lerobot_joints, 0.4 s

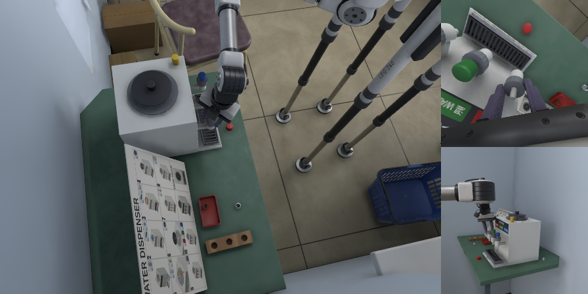R joints 38 95 -94 113 -99 83 35, 716 135 173, 20 -3 -98, -65 74 -16, 36. Torso joints 680. Base. Camera 868 558 1121, -15 -32 -94, -95 30 5
{"j1.pos": 38.1, "j2.pos": 94.5, "j3.pos": -94.4, "j4.pos": 113.4, "j5.pos": -99.3, "j6.pos": 83.1, "j7.pos": 34.6, "grip.pos": 33, "t1.pos": 680.5, "forward.pos": 0.0, "left.pos": 0.0, "turn_left.pos": 0.0}

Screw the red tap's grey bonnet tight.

{"j1.pos": 38.2, "j2.pos": 91.1, "j3.pos": -92.3, "j4.pos": 113.3, "j5.pos": -101.8, "j6.pos": 86.1, "j7.pos": 86.1, "grip.pos": 24, "t1.pos": 679.7, "forward.pos": 0.0, "left.pos": -0.1, "turn_left.pos": 0.0}
